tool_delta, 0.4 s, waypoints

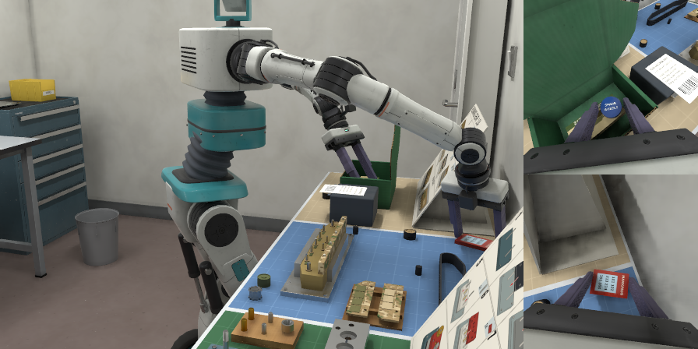R 501 464 1159, 29 90 33, 74 0 -67, 84. L 298 420 1493, 41 79 -46, -74 0 -67, 59. Base. Camera 483, 0 26 97, 100 0 0

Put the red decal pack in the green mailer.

R503494462500500500494 L507500491 B500500500
